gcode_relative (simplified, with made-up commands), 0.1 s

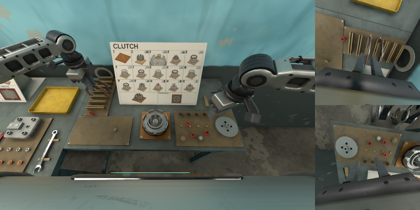R 322 -230 133, 0 0 -100, -33 94 0, 42. L 492 317 109, 0 0 -100, 100 -1 0, 20. Base. Head 0 57. Camera 110 0 526, 54 0 -84, 0 -100 0

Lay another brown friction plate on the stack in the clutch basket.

T2 G91 G1 X0.0 Y-0.1 Z-0.4 A0.0 B0.0 C0.0 S0.0
